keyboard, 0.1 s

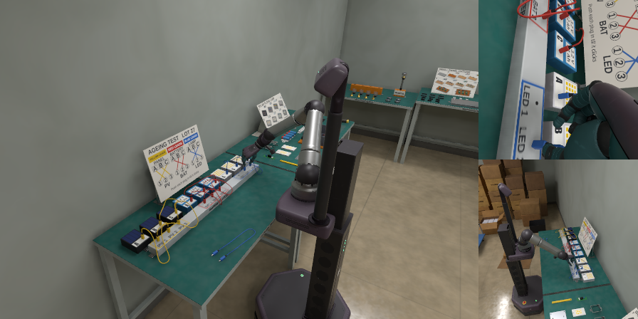R 54 929 1690, -16 92 34, -88 2 -47, 13, tips 15 28 125, 15 66 125, 6 44 74, -10 40 68, -22 39 60. Base. Camera 1040, 0 47 88, 100 0 0

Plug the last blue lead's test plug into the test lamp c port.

> a6 r10 s7 k1 e1 ring 0 0 -2
